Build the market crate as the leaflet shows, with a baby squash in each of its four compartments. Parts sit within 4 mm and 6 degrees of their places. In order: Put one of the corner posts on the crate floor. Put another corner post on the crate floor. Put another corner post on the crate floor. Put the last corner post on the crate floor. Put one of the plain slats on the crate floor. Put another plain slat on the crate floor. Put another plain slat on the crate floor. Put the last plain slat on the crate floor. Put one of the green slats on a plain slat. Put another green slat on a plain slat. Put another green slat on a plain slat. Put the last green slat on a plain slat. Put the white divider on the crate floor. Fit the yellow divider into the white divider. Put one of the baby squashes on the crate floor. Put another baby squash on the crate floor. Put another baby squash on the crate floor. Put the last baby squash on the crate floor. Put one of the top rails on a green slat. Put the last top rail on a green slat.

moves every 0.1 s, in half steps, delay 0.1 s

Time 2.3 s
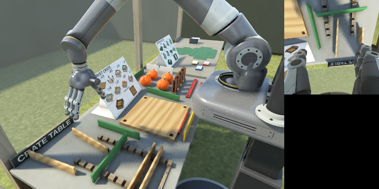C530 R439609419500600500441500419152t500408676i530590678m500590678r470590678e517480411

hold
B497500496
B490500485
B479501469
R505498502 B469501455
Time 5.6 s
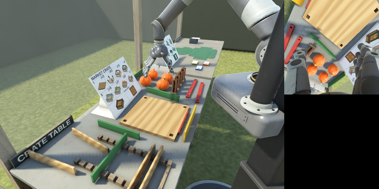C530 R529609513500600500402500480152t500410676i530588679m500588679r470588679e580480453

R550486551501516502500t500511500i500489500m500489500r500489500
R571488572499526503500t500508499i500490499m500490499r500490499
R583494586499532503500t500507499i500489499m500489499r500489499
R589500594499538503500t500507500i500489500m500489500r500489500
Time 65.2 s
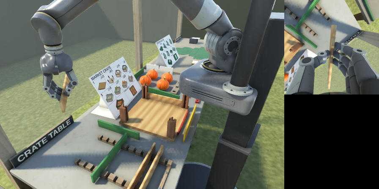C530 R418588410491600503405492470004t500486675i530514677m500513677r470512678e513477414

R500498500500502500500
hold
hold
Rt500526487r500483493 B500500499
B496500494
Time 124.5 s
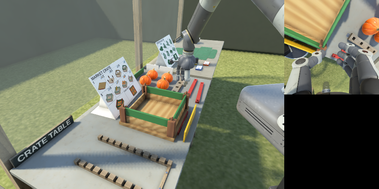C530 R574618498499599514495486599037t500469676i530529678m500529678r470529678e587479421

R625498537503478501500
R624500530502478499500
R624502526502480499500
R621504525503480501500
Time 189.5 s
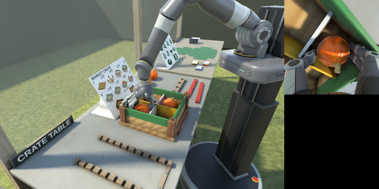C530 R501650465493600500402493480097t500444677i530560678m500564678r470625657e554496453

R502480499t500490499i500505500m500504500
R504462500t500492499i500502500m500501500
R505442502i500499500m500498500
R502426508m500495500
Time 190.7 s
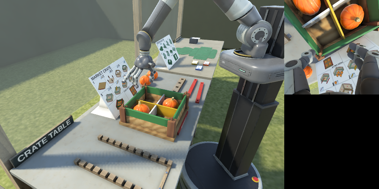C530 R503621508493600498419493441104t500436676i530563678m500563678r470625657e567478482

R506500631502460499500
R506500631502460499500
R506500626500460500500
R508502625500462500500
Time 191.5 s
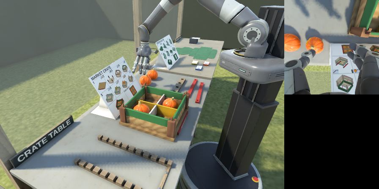C530 R505623564497600494467494406104t500436676i530563678m500563678r470625657e570495518

R506538598503476501500
R504550581503484501500
R503554547501492502500
R501548520
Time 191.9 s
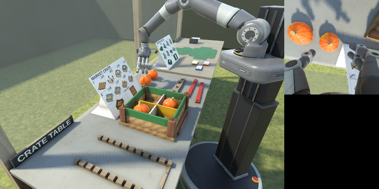C530 R506633581497600494480493402104t500436676i530563678m500563678r470625657e570510529

R499530503
R499512498503500501500
hold
hold
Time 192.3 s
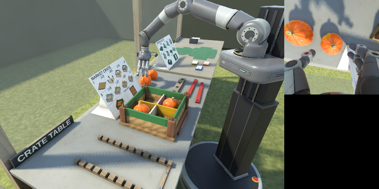C530 R506637582497600495480494402104t500436676i530563678m500563678r470625657e569513530

R500514500
R499532498
R499554498500498500500
R500566500
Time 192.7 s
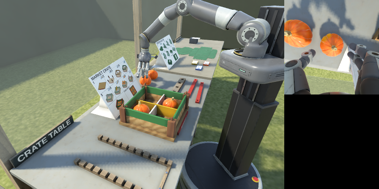C530 R506644582497600495481494402104t500436676i530563678m500563678r470625657e568518531

R500562500
R500548500
R500526500
R500510500
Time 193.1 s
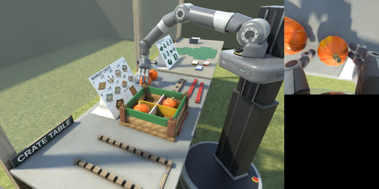C530 R506655582497600495481494402104t500436676i530563678m500563678r470625657e567526533

hold
hold
hold
Rt500511500i500491500m500490500
Rt500518500i500489500m500489500
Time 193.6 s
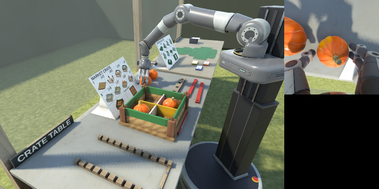C530 R506655582497600495481494402101t500437676i530561678m500562678r470625657e567526533

Rt500518500i500489500m500489500
Rt500517500i500490500m500489500
Rt500517500i500489500
Rt500518499
Rt500519499
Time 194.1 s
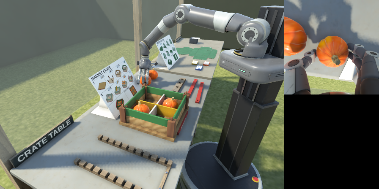C530 R506655582497600495481494402092t500445677i530555678m500560678r470625657e567526533

hold
hold
R499482498
R499456498
R499418494
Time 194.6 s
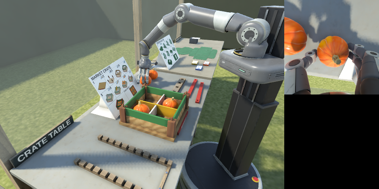C530 R506651582497600495481494402091t500446677i530556679m500561678r470625657e567523532

R505390482500498500500
R506378462500496500500
R510384439499494498500e516392452
R512402416499490498500e516398443
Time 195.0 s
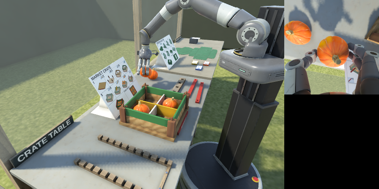C530 R507627574496600495484495401091t500446677i530556679m500561678r470625657e571500525

R514420397499488498500e521404438
R518442382497488499500e520416437
R519458375497488499500e518428438
R519474370499490498500
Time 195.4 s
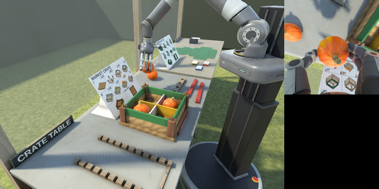C530 R511614549496600495493494400091t500446677i530556679m500561678r470625657e576481511

R519484370499490498500
R520494370499488498500
R519496370499488498500
R520498368497488499500
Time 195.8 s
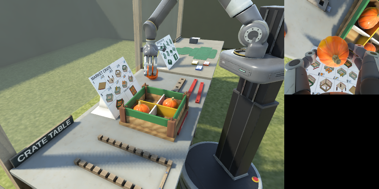C530 R516612520497600495501495400091t500446677i530556679m500561678r470625657e580470497

R520498370497488499500
R520498372499488498500
R518496373499490498500
R519498375497490499500
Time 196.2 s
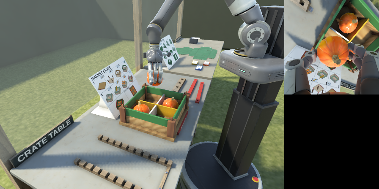C530 R520612492498600495510495401091t500446677i530556679m500561678r470625657e582465485

R520500377497490499500
R518500382499490498500
R517502385499490498500
R519504388500492500500
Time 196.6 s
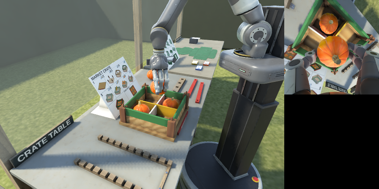C530 R525613465499600494517494402091t500446677i530556679m500561678r470625657e582463474

R517506398498496501500e498500445
R511516428e488508461
R506524462
R501518488
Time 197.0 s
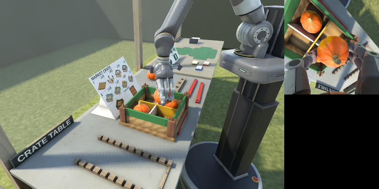C530 R528617448499600494519494402091t500446677i530556679m500561678r470625657e580464464

R500508500
R500500500500498500500
hold
hold
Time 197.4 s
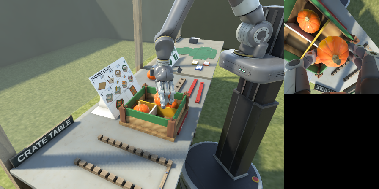C530 R528618448499600494520494402091t500446677i530556679m500561678r470625657e579465464

R501498502
hold
hold
R501516502
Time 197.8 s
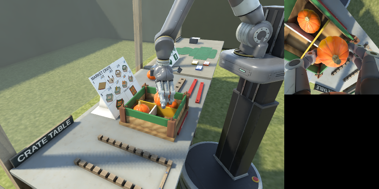C530 R528618448499600494520494402091t500446677i530556679m500561678r470625657e579465464

R503536505
R500556504
R499568503
R502574499
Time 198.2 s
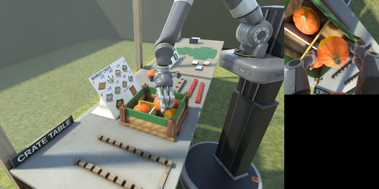C530 R528630449499600494520494402091t500446677i530556679m500561678r470625657e570472464

R502574499
R500566500
R500556500
R500542500498500501500
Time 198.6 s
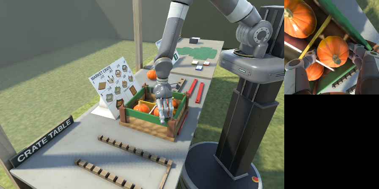C530 R528646449499600494520494402091t500446677i530556679m500561678r470625657e560484463

R503528501
R503514501
R500506500
hold
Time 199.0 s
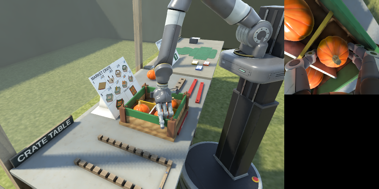C530 R528650449499600493520493402091t500446677i530556679m500561678r470625657e558487464

hold
R500504500t500509500i500494500m500493500
Rt500499500i500499500m500499500
R500502500t500498500i500501500m500501500
Rt500497500i500503500m500503500
Rt500497500i500504500m500504500
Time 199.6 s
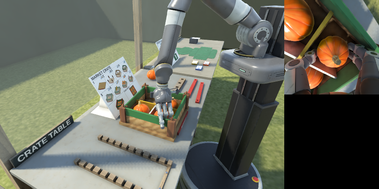C530 R528650449499600493520493402095t500444677i530558679m500562678r470625657e558487464

R500496500t500492500i500505500m500504500
R501480502t500493499i500505499
R502462504t500494499i500503500m500500501
R501440506i500500499m500497501
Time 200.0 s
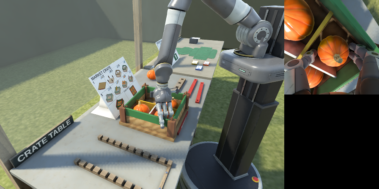C530 R528647449499600493520493402105t500438677i530563678m500566678r470625657e560484464

R500422513500502500500i500499500m500496500
R501416542502510499500
R500418578501520497500e559444538
R501436606499534498500e551458549
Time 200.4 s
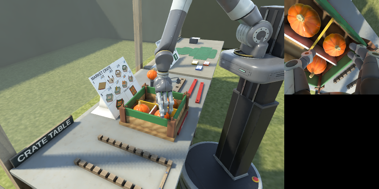C530 R528630456498600494514494401103t500436676i530563678m500562678r470625657e572471470

R501460620499548498500
R500476627500556500500
R499486630500558500500
R502492631502560499500
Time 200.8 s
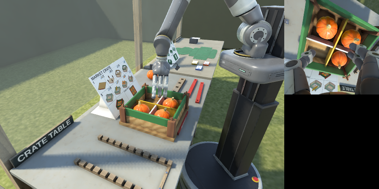C530 R528622482496600494477493403103t500436676i530563678m500562678r470625657e579467482

R500496631502560499500
R502500631500560500500
R502500631500560500500
R501500629502558499500
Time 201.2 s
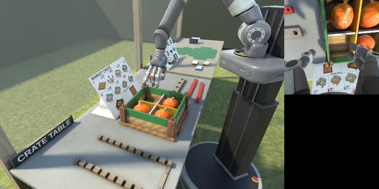C530 R528621512494600496435493424103t500436676i530563678m500562678r470625657e579469492

R499500630502558499500e485524532
R501500629502560499500e483528533
R501500629502560499500e482532536
R500500631501558502500e481536538
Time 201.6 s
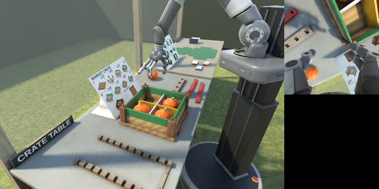C530 R527621541494600499408494461103t500436676i530563678m500562678r470625657e575475500

R499500630501558502500e479542539
R500502627502558499500e480546541
R501502624502558499500e479552544
R501506624503556501500e479560544
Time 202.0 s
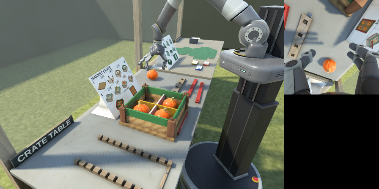C530 R527621570495600501400495506103t500436676i530563678m500562678r470625657e570486510

R500510618501554502500
R501516615501550502500
R500524609503542501500
R501538598503530501500
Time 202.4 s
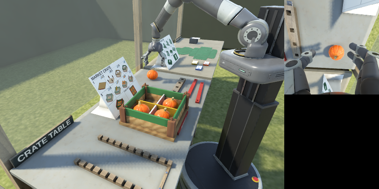C530 R527624596496600503411495545103t500436676i530563678m500562678r470625657e567503522

R500550582503518501500
R501554551503508501500
R499550521
R497532504
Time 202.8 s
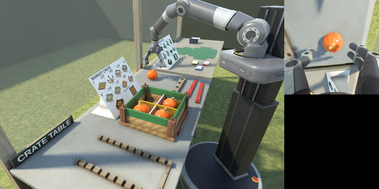C530 R527635611497600504417495556103t500436676i530563678m500562678r470625657e567519531

R500512500
R502502499501500502500
hold
hold
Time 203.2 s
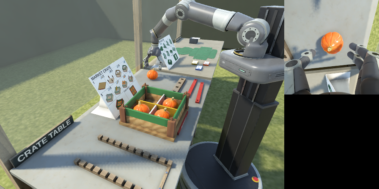C530 R527638611496600505417494556103t500436676i530563678m500562678r470625657e567520531

hold
R496514500
R494532501
R496554500
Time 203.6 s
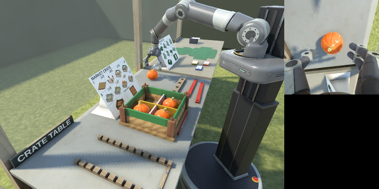C530 R526640611496600505417494556103t500436676i530563678m500562678r470625657e567522532

R496564500500498500500
R499562498
R500548500
R500526500
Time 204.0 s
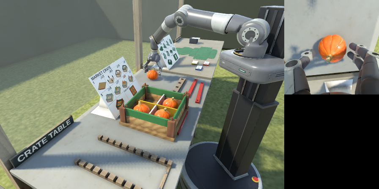C530 R526653611496600504417495555103t500436676i530563678m500562678r470625657e567533534

R500510500
hold
R500500500
hold
hold
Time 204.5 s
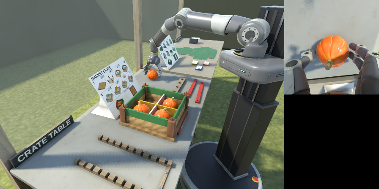C530 R526655611496600505417494555103t500436676i530563678m500562678r470625657e567534534

Rt500518500i500489500m500489500
hold
Rt500517500i500489500m500489500
Rt500517500i500489500m500489500
Rt500518499
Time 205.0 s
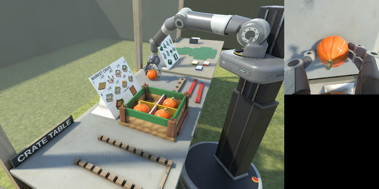C530 R526655611496600505417494555091t500444677i530556678m500559678r470625657e567534534

Rt500518499
Rt500519499
Rt500519498m500488500
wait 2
R502480499
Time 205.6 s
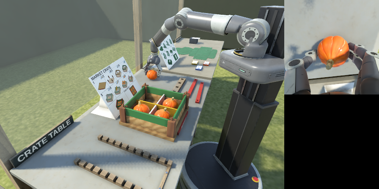C530 R526655611496600505417494555091t500446677i530557678m500560678r470625657e567533534

R501456497
R497420495500502500500
R498392483500504500500
R496380464500510500500e488400448
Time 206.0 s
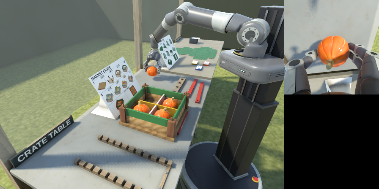C530 R525640610496600505417494556091t500446677i530557678m500560678r470625657e567520530

R496384442500518500500
R492400417500522500500
R491418400499524498500
R490440385499526498500
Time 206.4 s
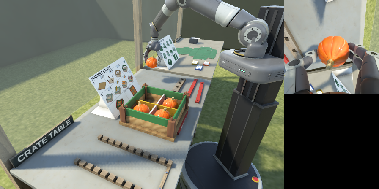C530 R524619593496600506427493568091t500446677i530557678m500560678r470625657e564498513

R490456376499526498500
R490472371499526498500
R489484369497526499500
R489492369496524497500
